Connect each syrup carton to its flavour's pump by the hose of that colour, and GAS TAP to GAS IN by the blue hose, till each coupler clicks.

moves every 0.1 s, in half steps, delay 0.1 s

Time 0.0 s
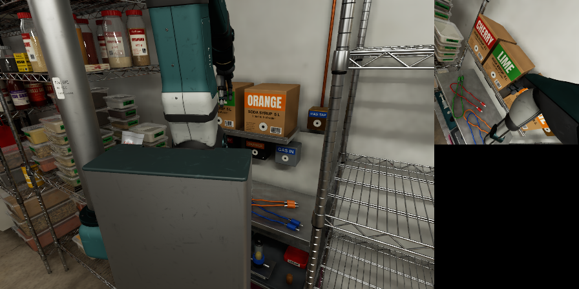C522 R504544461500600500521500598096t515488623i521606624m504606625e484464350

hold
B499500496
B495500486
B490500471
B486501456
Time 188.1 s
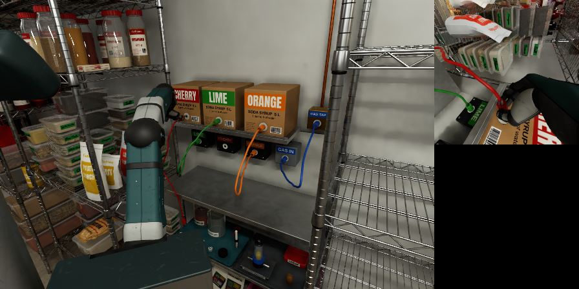C522 R451576526552565555425504567015t515533624i524563625m507563625e450552393

hold
hold
hold
hold
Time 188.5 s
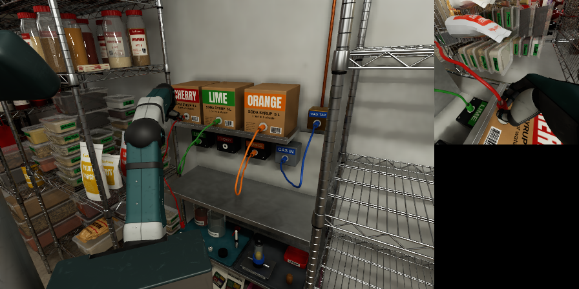C522 R451576526552565555425504567015t515533624i524563625m507563625e450552393

hold
hold
hold
hold
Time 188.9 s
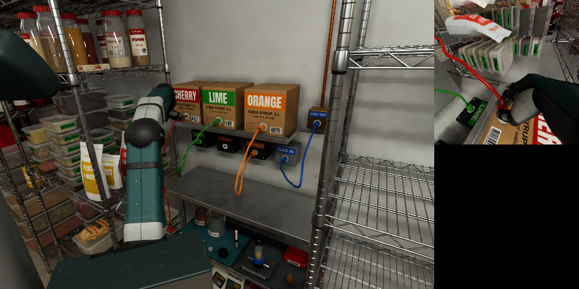C522 R451576526552565555425504567015t515533624i524563625m507563625e450552393

hold
hold
hold
hold
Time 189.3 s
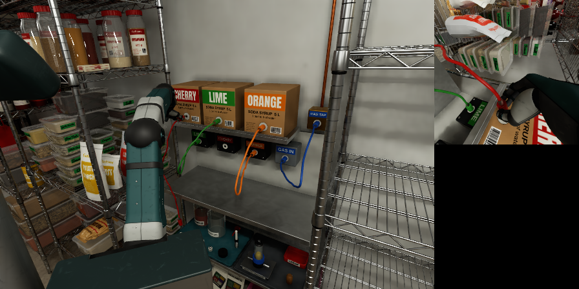C522 R451576526552565555425504567015t515533624i524563625m507563625e450552393

hold
hold
hold
hold
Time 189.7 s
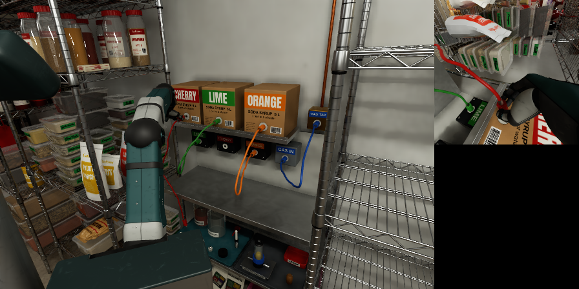C522 R451576526552565555425504567015t515533624i524563625m507563625e450552393

hold
hold
hold
hold
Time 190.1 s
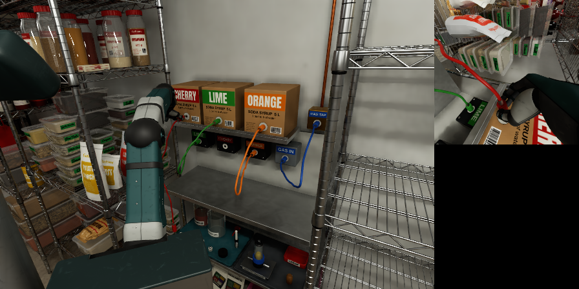C522 R451576526552565555425504567015t515533624i524563625m507563625e450552393

hold
hold
hold
hold
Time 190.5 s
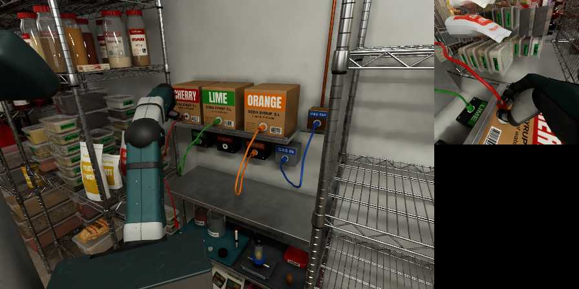C522 R451576526552565555425504567015t515533624i524563625m507563625e450552393

hold
hold
Rt500518494
hold
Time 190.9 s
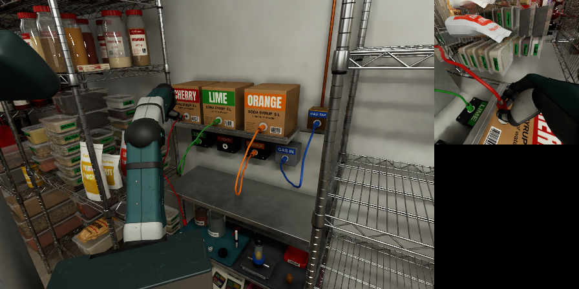C522 R451576526552565555425504567015t515533624i524563625m507563625e450552393

hold
hold
hold
hold
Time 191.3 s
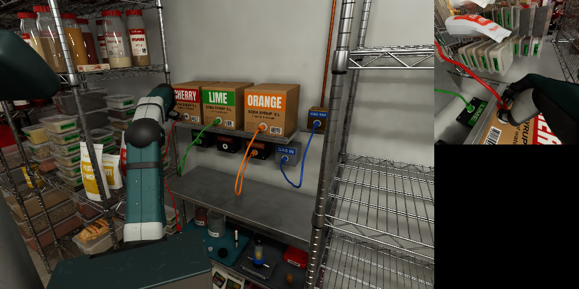C522 R451576526552565555425504567015t514533624i524563625m507563625e450552393

hold
hold
hold
hold
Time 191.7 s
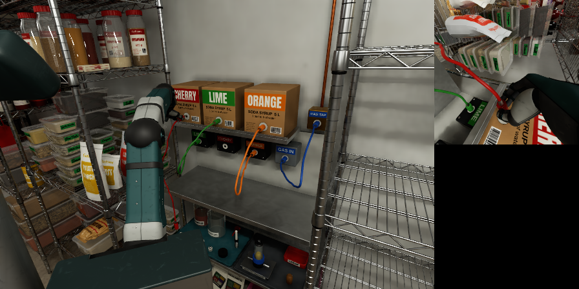C522 R451576526552565555425504567015t514533624i524563625m507563625e450552393

hold
hold
hold
hold
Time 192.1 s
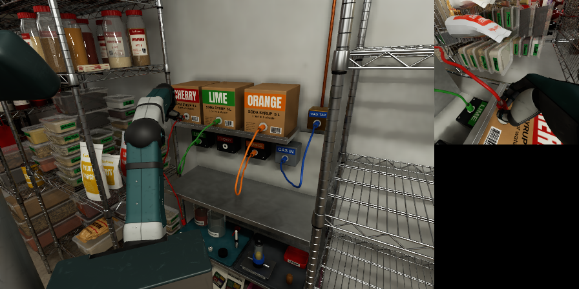C522 R451576526552565555425504567015t514533624i524563625m507563625e450552393

hold
hold
Rt502519493
hold
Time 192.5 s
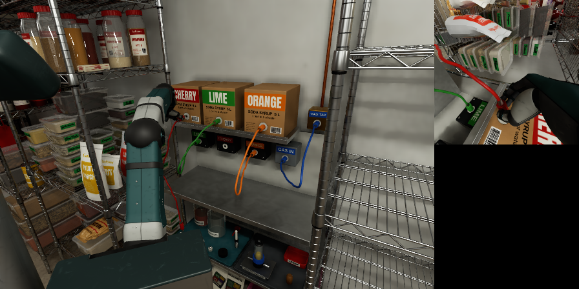C522 R451576526552565555425504567015t514533624i524563625m507563625e450552393

hold
hold
hold
hold
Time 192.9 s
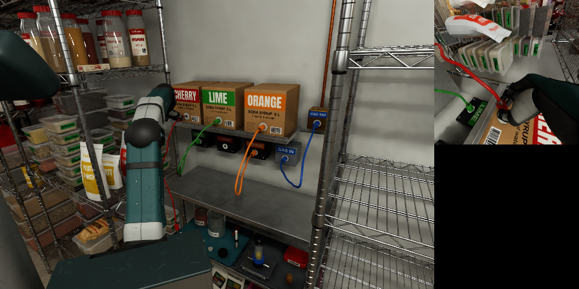C522 R451576526552565555425504567015t514533624i524563625m507563625e450552393

hold
hold
hold
hold
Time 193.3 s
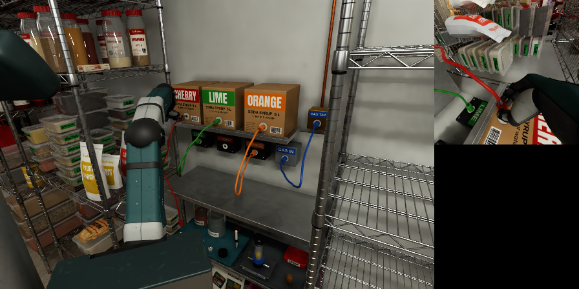C522 R451576526552565555425504567015t514533624i524563625m507563625e450552393

hold
hold
hold
hold
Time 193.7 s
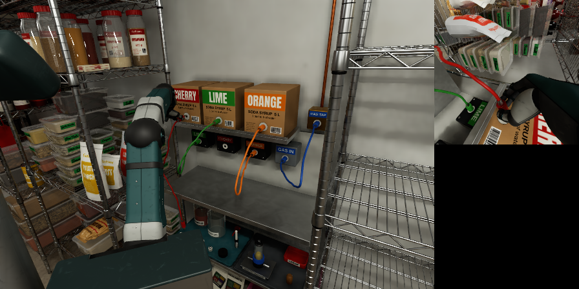C522 R451576526552565555425504567015t514533624i524563625m507563625e450552393

hold
hold
hold
hold
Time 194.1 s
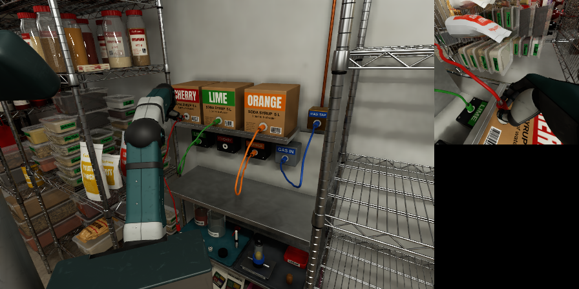C522 R451576526552565555425504567015t514533624i524563625m507563625e450552393

hold
hold
hold
hold
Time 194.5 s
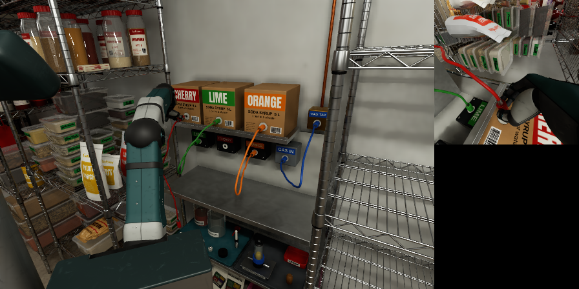C522 R451576526552565555425504567015t514533624i524563625m507563625e450552393

hold
hold
hold
hold
